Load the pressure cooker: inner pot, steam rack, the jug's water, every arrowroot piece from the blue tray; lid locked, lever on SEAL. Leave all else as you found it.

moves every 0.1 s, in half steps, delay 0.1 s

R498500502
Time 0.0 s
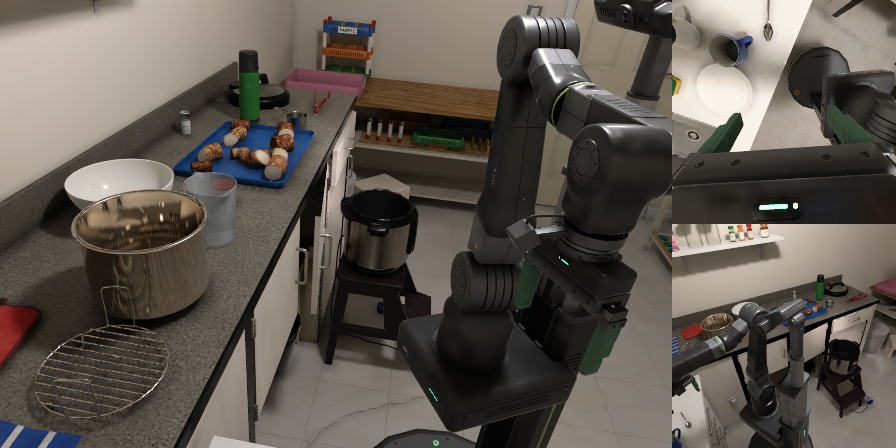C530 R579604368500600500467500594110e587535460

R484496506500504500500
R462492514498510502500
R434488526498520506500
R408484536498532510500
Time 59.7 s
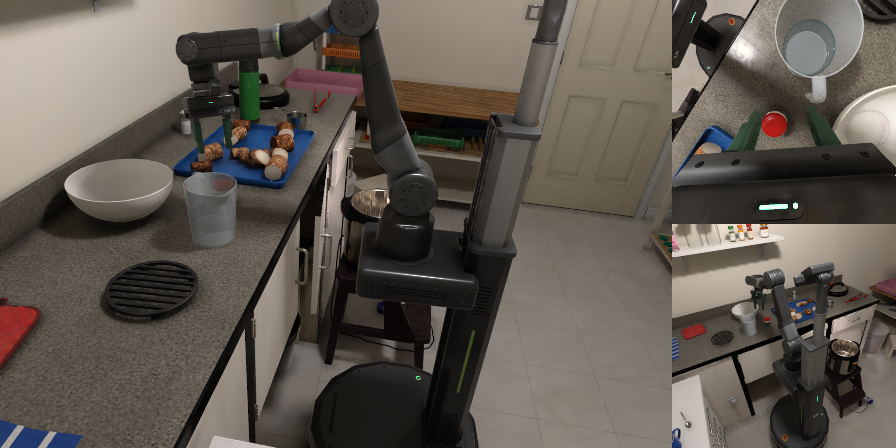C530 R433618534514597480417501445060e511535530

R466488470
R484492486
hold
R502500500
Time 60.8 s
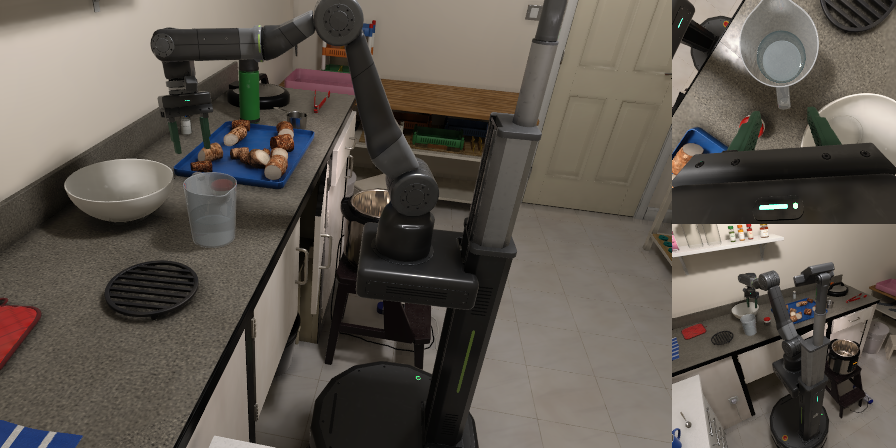C530 R426616529514597480417500444060e508537528

hold
R506520496
R510542492
R510558488
R512564486
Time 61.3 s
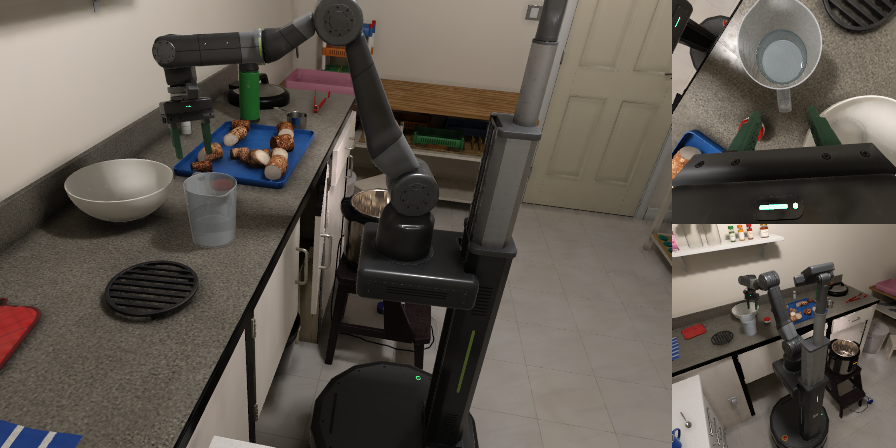C530 R427622527514597480417500444060e507537528

R512566486
R512564486
R512558488
R510548490
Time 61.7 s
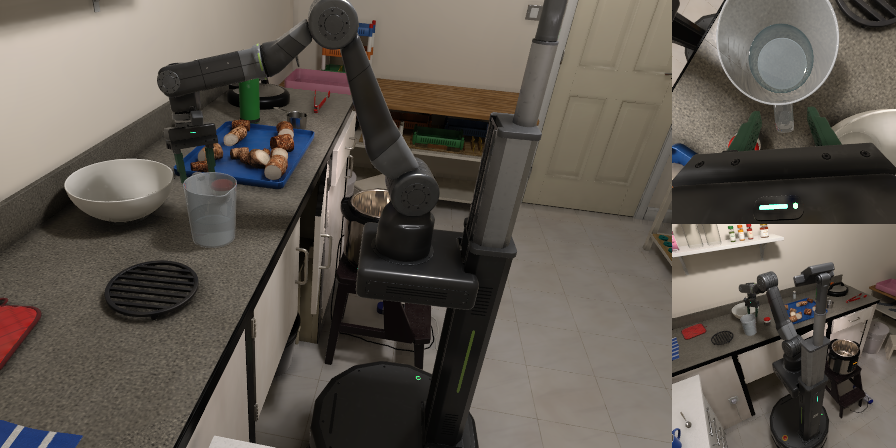C530 R430637524514597480417500444060e504539526

R508536492
R506526494
R504514496
hold
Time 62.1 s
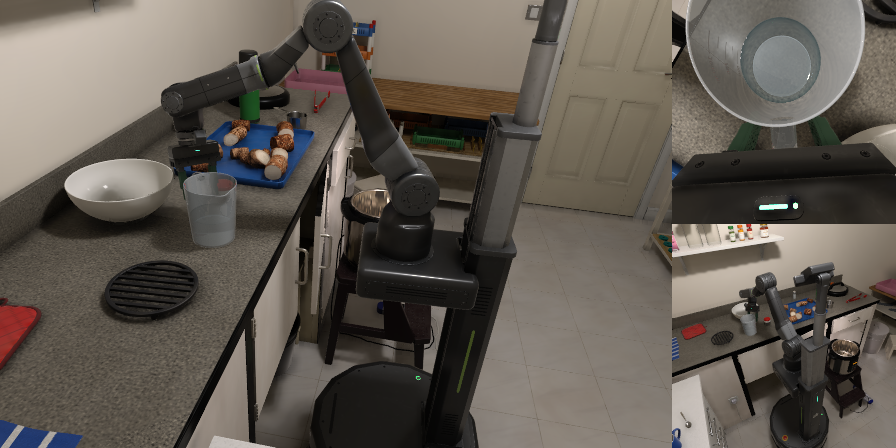C530 R431645523514597480417500444060e502540525

hold
R502498502500500500460
R502498502500500500460
R502498500500500500460
hold
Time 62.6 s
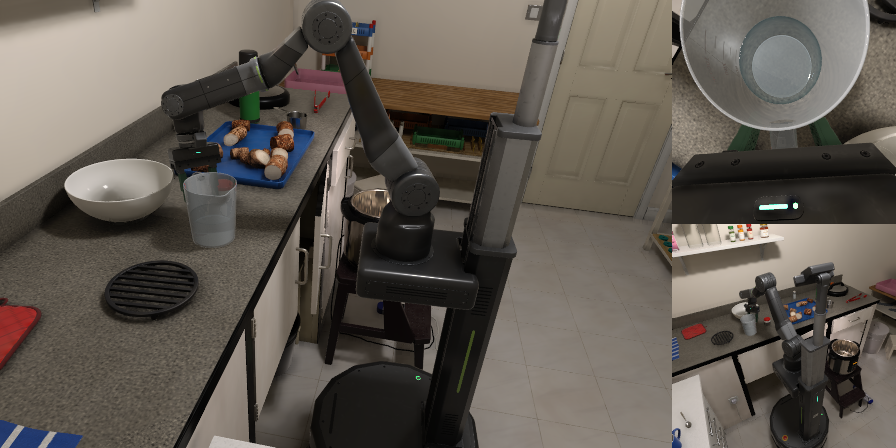C530 R431645523514597480417500444047e502540525

R502498500500500500460
R502500500500500500474
hold
hold
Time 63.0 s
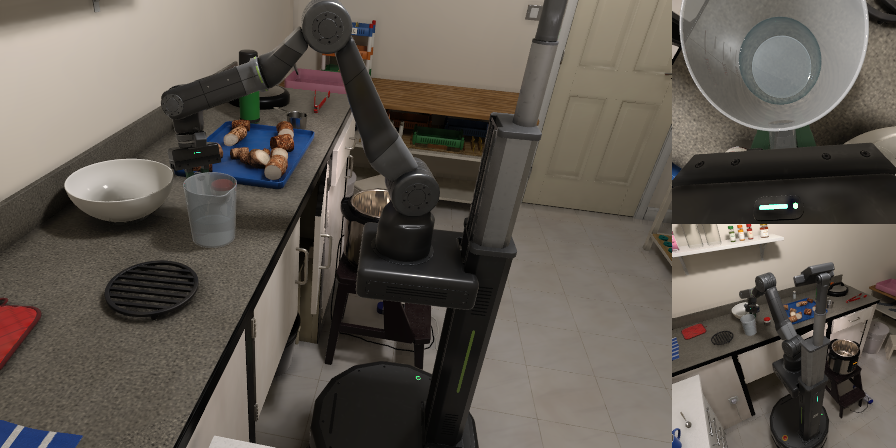C530 R431645522514597480417500444022e502540525

hold
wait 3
R502480500
R502460502
R506446502
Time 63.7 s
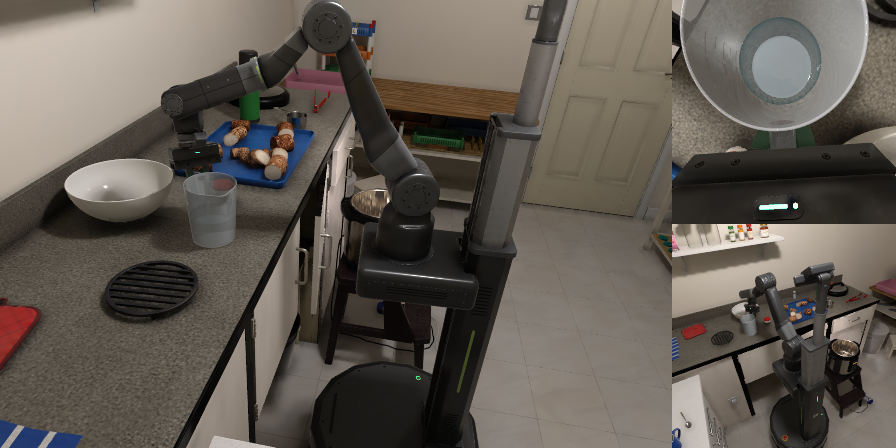C530 R430643522514597481417500444022e504539525

R512446506498502500500
R526444518498506500500
R544446530498508500500
R562456542498510498500
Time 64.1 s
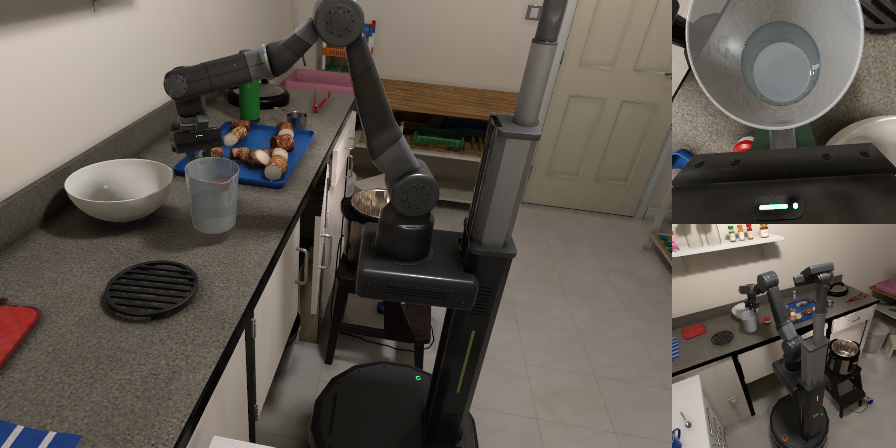C530 R434632525512597480416500446022e513534527

R576466552498514498500
R584478562498518498500
R588490566498518498500
R588498568498518498500
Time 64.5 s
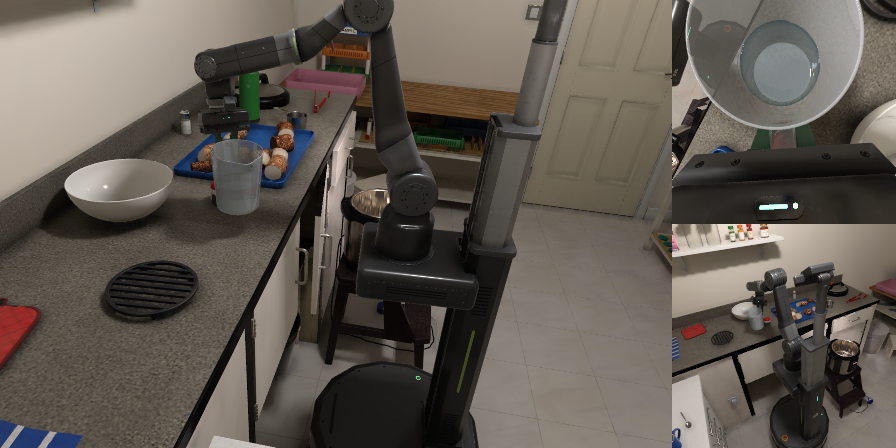C530 R451626538510597479410500456022e529528532

R586502568498518500500
R586504568498520500500
R586506568498520498500
R586508568498520498500
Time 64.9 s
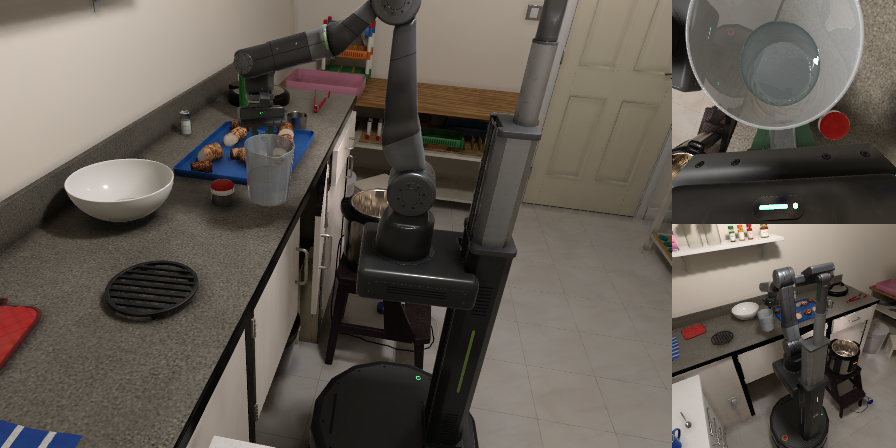C530 R470628553506597478405499470022e542525534

R584510570498522498500
R584512570498522498500
R584512570498524498500
R582512570498524500500
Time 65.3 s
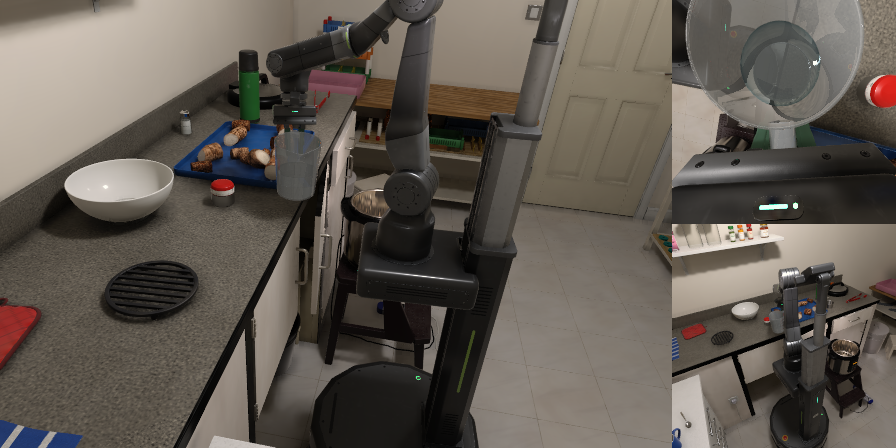C530 R488631568503597477401500486022e550524535

R582514572498524500500
R580516574498524498500
R578518574500526498500
R574524576500526500500
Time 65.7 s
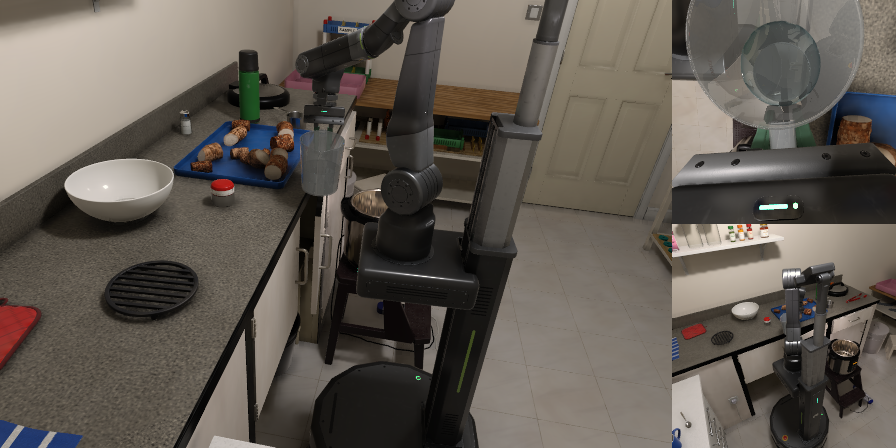C530 R506635585498598478400500505022e552524537

R570528576498526500500
R566534578498528498500
R564538580498528498500
R564540580498526500500
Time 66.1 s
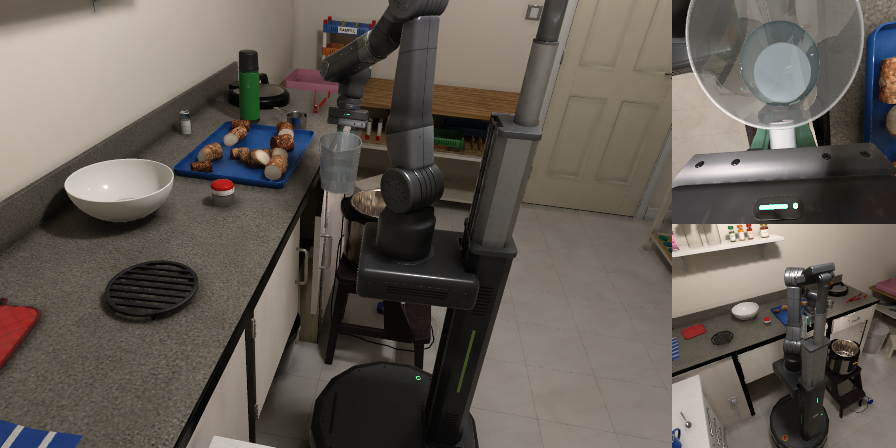C530 R521643602494598480404500526022e548526549

R564540580498526500500
R564540580498526500500
R562540580498526500500
R564540578498526500500
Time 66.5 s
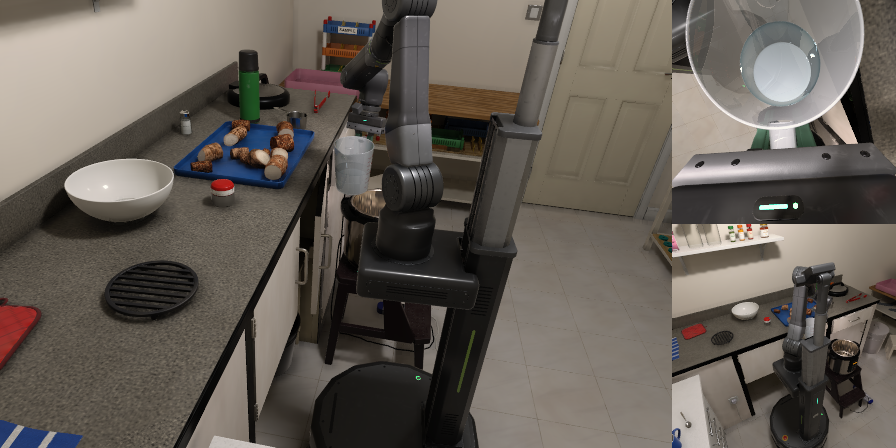C530 R536652620490598481411500545022e548530567

R564540578498524500500
R564540578500524500500
R566540578500524500500
R566540578498524500500
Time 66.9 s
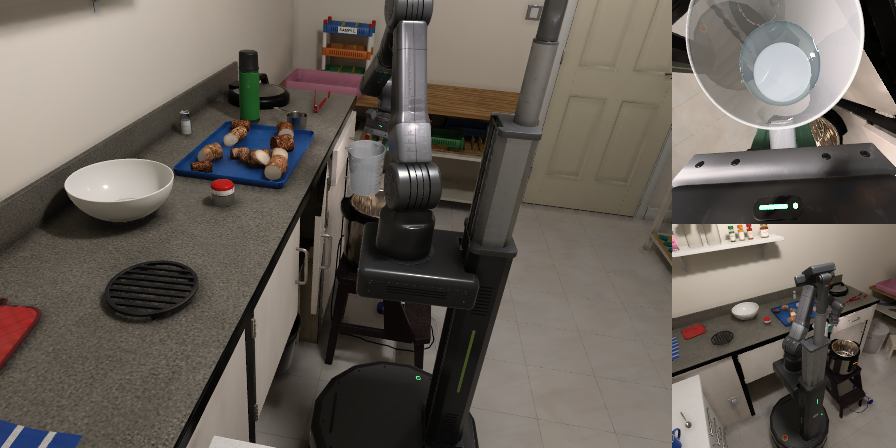C530 R550662637487598484421500561022e552538584

R566540578498522500500
R564538578500522502500
R564538578500522502500
R566538578498520500500
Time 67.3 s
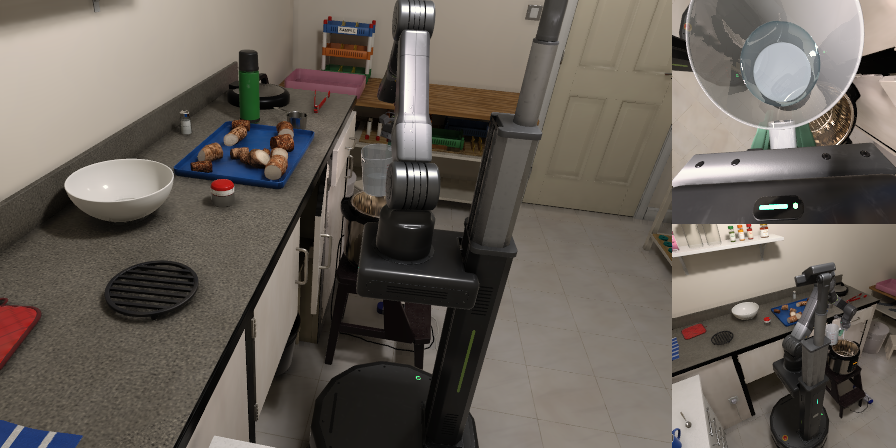C530 R564671655485598487433499574022e559549600

R566540578498518500500
R564540578500518502500
R564538578500518502500
R564538578500516500500
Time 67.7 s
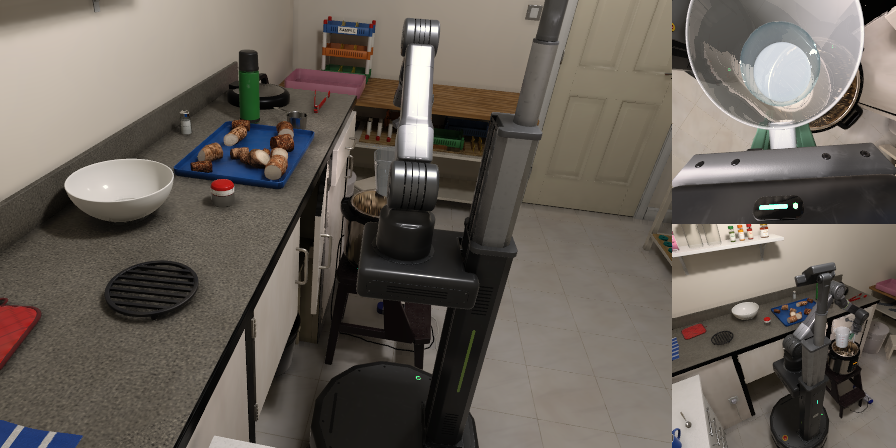C530 R579680673483598489445500583022e568563614

R564538576500514500500
R562536572500514502500
R558534568500512502500
R548528560500508502500
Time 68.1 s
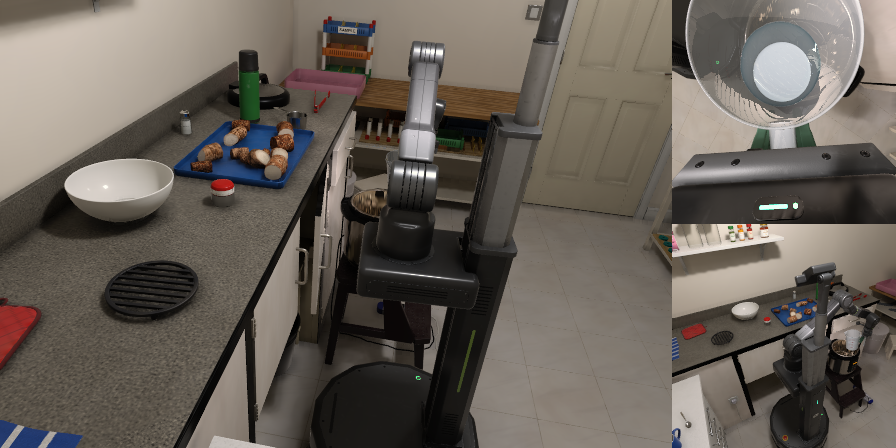C530 R594690689483598491454500589022e576581624

R538522548500506502500
R528514534500504502500
R518508522500502502500
R506500510
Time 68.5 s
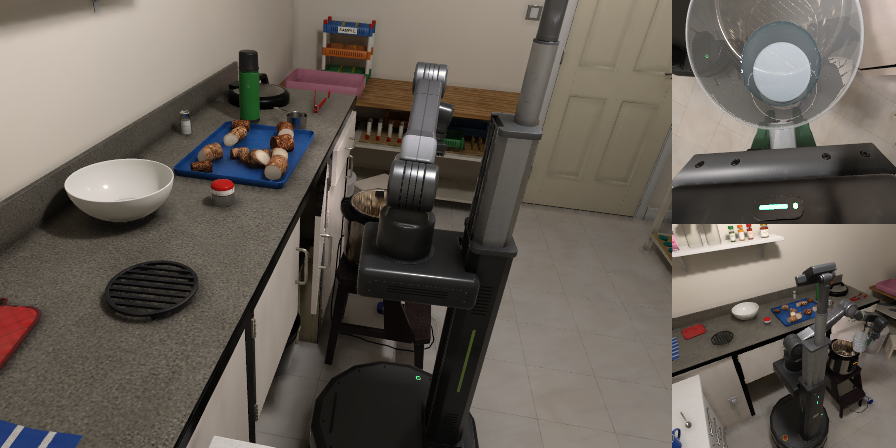C530 R602695699482598492458500591022e580593629

hold
hold
R498494498
R498492498
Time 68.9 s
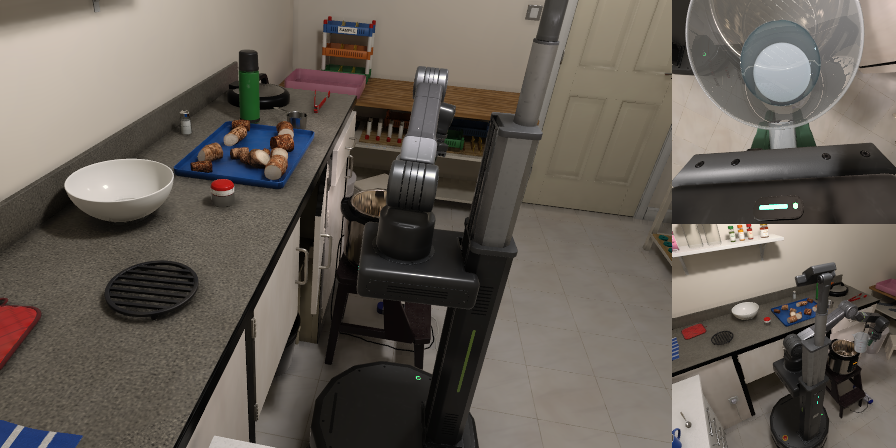C530 R603695700483598492458500591022e580593629

R502482500504500492500
R508472502510500480500
R508466502514502468500
R506464500516502460500
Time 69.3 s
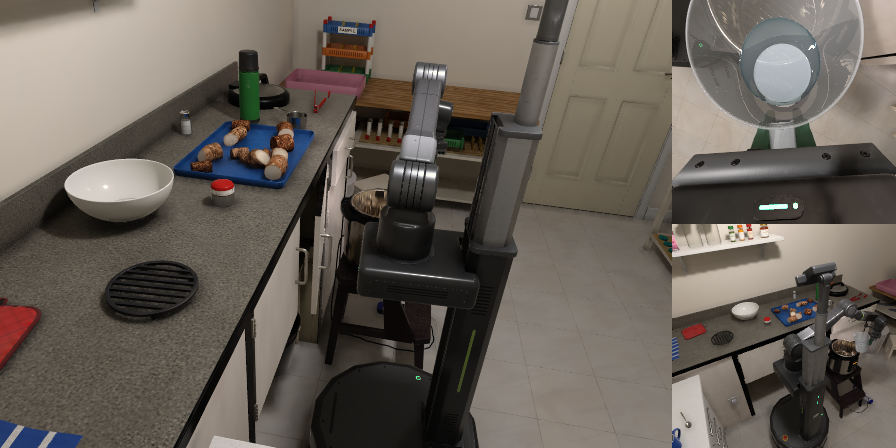C530 R604692701494600498458500591022e576585627

R500466498518500458500
R496472496516500462500
R494482496512500474500
R494488498508500484500
